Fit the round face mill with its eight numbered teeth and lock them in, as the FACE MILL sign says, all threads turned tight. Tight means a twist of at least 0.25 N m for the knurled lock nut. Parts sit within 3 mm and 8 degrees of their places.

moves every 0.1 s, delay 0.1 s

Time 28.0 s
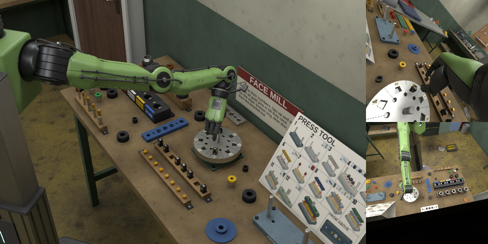C538 R535774579492599493471491405014t515526624i515568626m506544573r490540566e483709573

hold
B501500503
B503500513
B506500528
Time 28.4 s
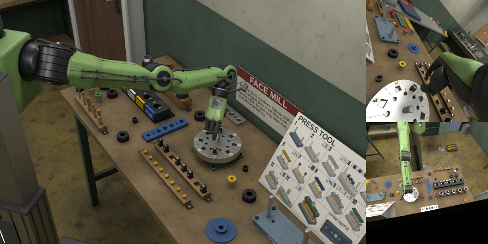C538 R534774581492599494471492405014t515526624i515568626m506544574r490540566e483709574

B509500542
R499500504 B511500552
B513501560
B514501567
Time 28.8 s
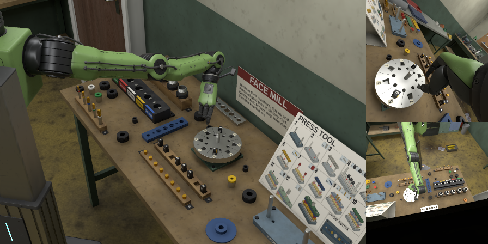C538 R529774603493600493482492402014t515526624i515568626m506544574r490540566e479708591

B514501570
R499500500 B514501570
B514501568
B513501564
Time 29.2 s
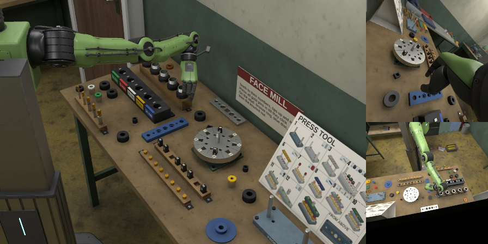C538 R510774646495600492506492400014t515526624i515568626m506544574r490540566e466709619

B510501554
B507501543
B505500530
R501499497 B502500517
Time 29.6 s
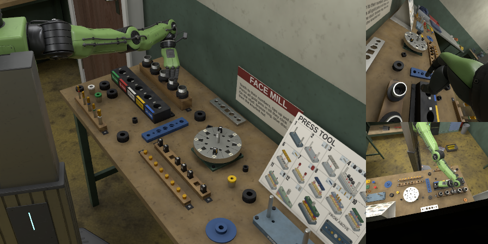C538 R493774671496599491520492402014t515526624i515568626m506544574r490540566e452709639

R502500498 B495500501
B481501485
R502499497 B465501472
R503498493 B452501466
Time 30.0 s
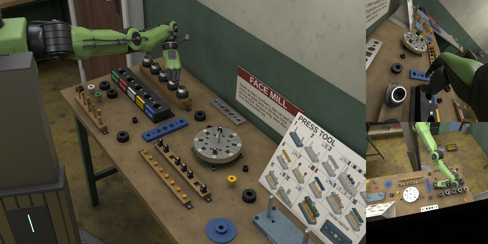C538 R498774662496599490516491402014t515526624i515568626m506544574r490540566e454709636

R501497494 B445501459
B445502453
B449501455
B459500465
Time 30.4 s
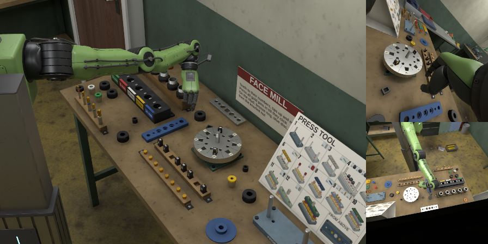C538 R516773619494599492503492400014t515526624i515568626m506544574r490540566e467709602

B474500479
B489499491
R497501506
R498501506
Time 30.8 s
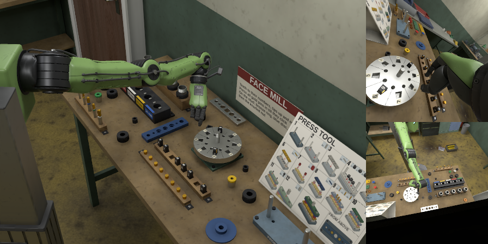C538 R520773601494600492498492400014t515526624i515568626m506544574r490540566e473708582

hold
hold
hold
hold
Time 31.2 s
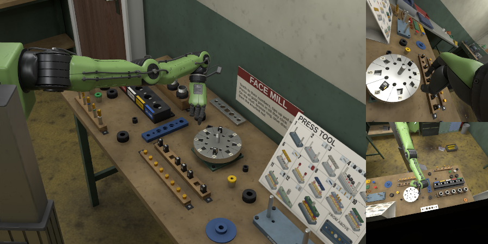C538 R520774602494600492498492400014t515526624i515568626m506544574r490540566e472709583

hold
hold
hold
R500500499500499500500 B500500500
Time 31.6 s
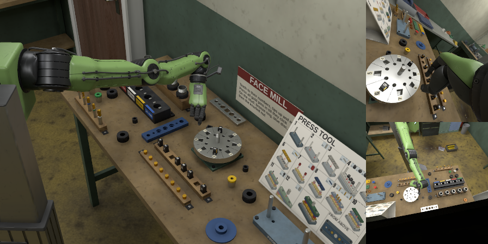C538 R520774602494599492498492400014t515526624i515568626m506544574r490540566e472709583

R498504501500495501500
R496509503500490502500
R496513505500483502500
R497515505501477501500
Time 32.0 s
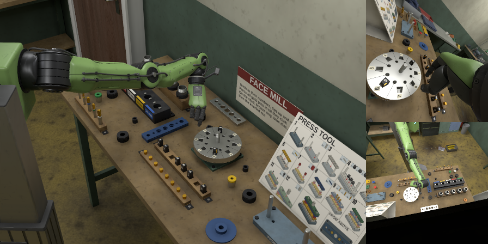C538 R519776603493599491508492401014t515526624i515568626m506544574r490540566e472711581

R495516504501471500500
R492515503501467500500
R487512501500466500500
R483508499500466500500
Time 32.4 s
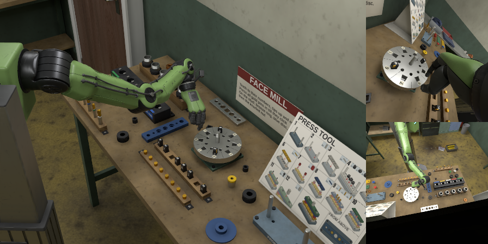C538 R518782604496599490543492410014t515526624i515568626m506544574r490540566e469726570

R479503496500468500500
R477500495499469500500
R478502495499468501500
R479505495499467501500
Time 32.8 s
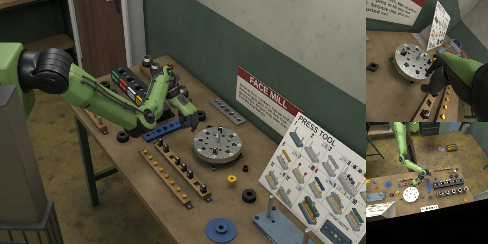C538 R508784602502599488583492446014t515526624i515568626m506544574r490540566e469736552

R479506495498467501500
R479505495498466501500
R478505495497466501500
R477505494497466501500
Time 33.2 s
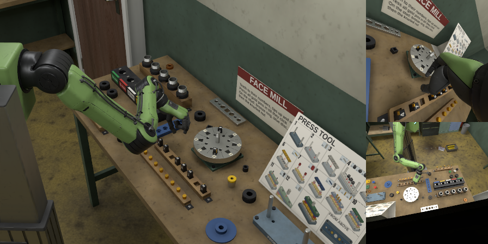C538 R501786600506599487599492486014t515526624i515568626m506544574r490540566e470738535

R477505494496467501500
R477505494496469500500
R480506494496473501500
R484508495497479501500
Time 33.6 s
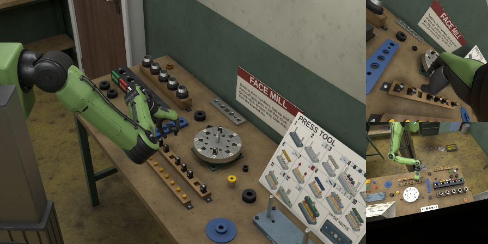C538 R492788597512598486594493534014t515526624i515568626m506544574r490540566e472736521

R491509498498488501500
R497509500499495501500
R499507500500499501500
R499503500
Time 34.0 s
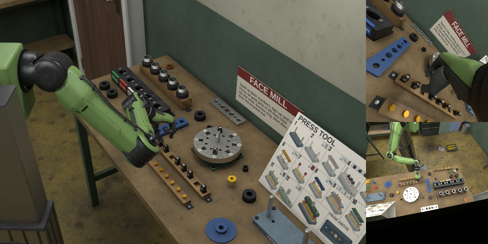C538 R488791596514598486584496554014t515526624i515568626m506544574r490540566e472735516

hold
hold
R499510500500500502500
R499520500500499503500
R500522500500499503500
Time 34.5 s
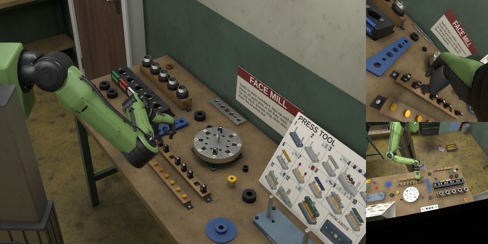C538 R488793596513598486584497553014t515526624i515568626m506544574r490540566e472736516

R500517501500500502500t500503501i500495500
R500512501500500502500t500504501i500494500
R500507500t500504500i500494500
Rt500506500i500494500
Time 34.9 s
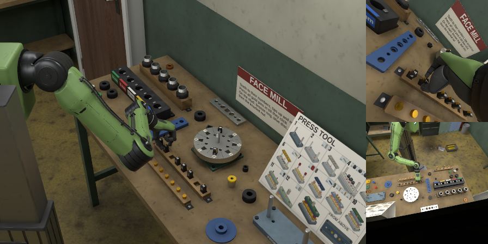C538 R488801596509599486584500554010t515529625i515564626m506544574r490540566e468738516

R500501499t500506500i501494500
Rt500501500i501493500
Rt500505498i501494498
Rt501511496i502489495m500500497r500500497
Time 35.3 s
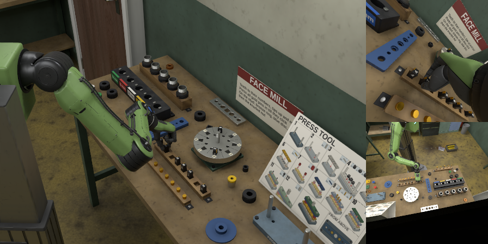C538 R488801596509599486584500554005t515532625i516560627m506544574r490540566e468739516

Rt502517495i502486494
Rt502516495m500500497r500500497
Rm500500497r500500497
Rm500500497
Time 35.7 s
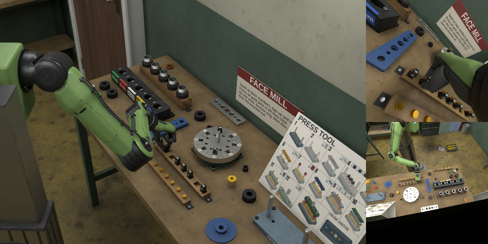C538 R488802595509599486584501554003t515533624i516558626m506544571r490540563e468739516

R499499501i503485495m500500497r500500497
R499493501500500499500
R499486500500500498500m500500497r500501497
R500479500501497496500
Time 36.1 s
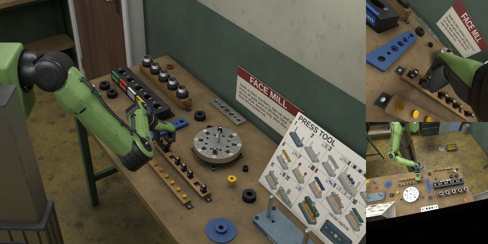C538 R488801596509599486584500554003t515533624i517559626m507544568r490540559e468738516

R503474502502493495500m500500497r500501498
R512473508504484492500
R521477512505475491500m500501498r500501499
R527482515505469491500
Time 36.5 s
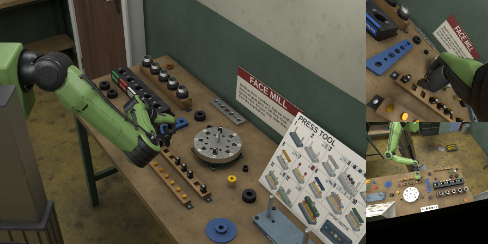C538 R490791597518598490577492563003t515533624i517559626m507544565r490541557e476731514

R529485516504468493500
R529488517502468496500m500500499r500501499
R528491519500468499500
R527491518499470501500
